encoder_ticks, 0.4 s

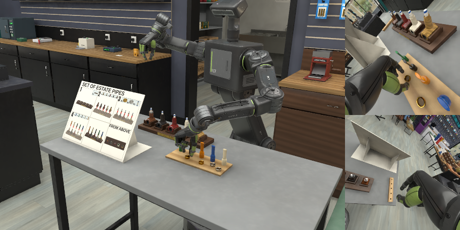R joints 110 72 -70 128 -92 96 -126, 382 -277 353, 0 0 -100, 100 0 0, 6, tips 15 32 124, 15 62 125, 7 44 74, -10 40 66, -21 39 59. L joints 62 51 -69 73 109 -70 -74, 508 270 40, 0 0 -100, -9 100 0, 19, tips 15 -23 124, 15 -71 126, 6 -44 74, -10 -41 66, -21 -39 60. Torso joints 470. Base. Camera 1250 1250 642, -53 -78 -34, -83 56 1
3297,2872,1252,3502,1002,3141,618,6,15,32,124,15,62,125,7,44,74,-10,40,66,-21,39,59,2750,2629,1268,2880,3288,1247,1212,19,15,-23,124,15,-71,126,6,-44,74,-10,-41,66,-21,-39,60,470,0,0,2048

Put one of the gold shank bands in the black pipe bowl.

3297,2872,1252,3502,1003,3141,618,6,15,31,124,15,62,126,7,44,74,-10,40,66,-21,40,59,2745,2628,1268,2881,3287,1254,1209,18,15,-23,124,15,-71,126,6,-44,74,-10,-41,66,-21,-39,59,470,0,0,2048
